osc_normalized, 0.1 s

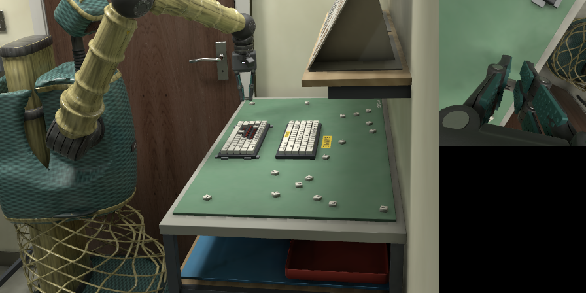R 602 50 89, 0 1 -100, -100 -7 0, 16. Base. Camera 804 -1936 600, -14 93 -33, 99 13 -7

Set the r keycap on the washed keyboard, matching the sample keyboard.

[0.027, -0.155, 0.003, -0.001, 0.002, -0.031, 0.82, 0.000, 0.000, 0.000]
